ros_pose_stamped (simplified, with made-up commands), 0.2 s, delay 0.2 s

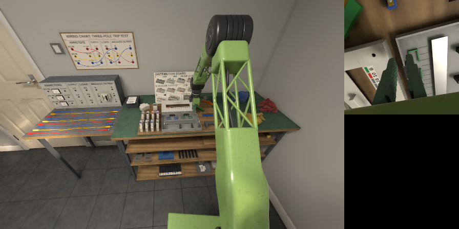R 874 68 73, 0 0 -100, -99 -13 0, 18. Base. Head 3 38. Camera 26 200 694, 78 4 -62, 6 -100 0
pose: {position: {x: 0.8736, y: 0.0681, z: 0.0726}, orientation: {x: -0.751, y: 0.660, z: 0.001, w: 0.001}}
gripper: {position: 0.0176}
base: {forward: 0.0000, left: 0.0000, turn_left: 0.000}
head: {pan: 0.056, tilt: 0.671}

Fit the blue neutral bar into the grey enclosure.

pose: {position: {x: 0.8815, y: -0.0222, z: 0.0767}, orientation: {x: -0.751, y: 0.660, z: 0.001, w: 0.000}}
base: {forward: 0.0000, left: 0.0002, turn_left: 0.000}
